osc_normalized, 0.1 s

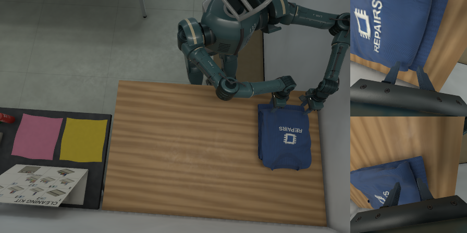R 462 136 892, 27 -2 -96, -88 39 -26, 44. L 533 300 886, 25 -7 -97, -89 38 -25, 44. Base. Camera 579 -464 2018, -21 6 -98, 33 94 -1

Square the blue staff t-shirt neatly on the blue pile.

[-0.003, 0.004, -0.068, 0.000, 0.000, 0.000, 0.21, -0.001, 0.001, -0.071, 0.000, 0.000, 0.000, 0.20, 0.000, 0.000, 0.000]
